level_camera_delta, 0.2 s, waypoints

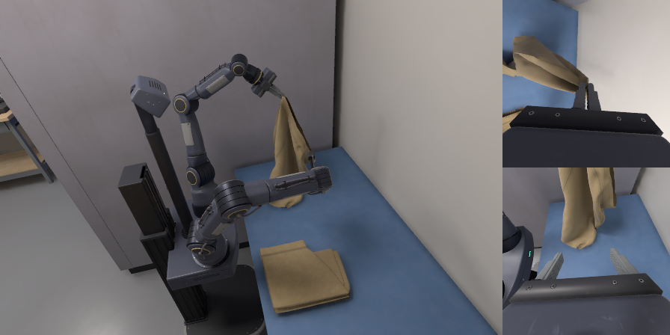R 113 760 913, -12 64 75, 99 0 16, 90. L 57 501 1204, 70 71 12, 70 -71 11, 3. Base. Camera 1049, -8 58 81, 99 14 0

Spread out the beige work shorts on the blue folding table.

R500500500 L500500501500500500501 B500499500
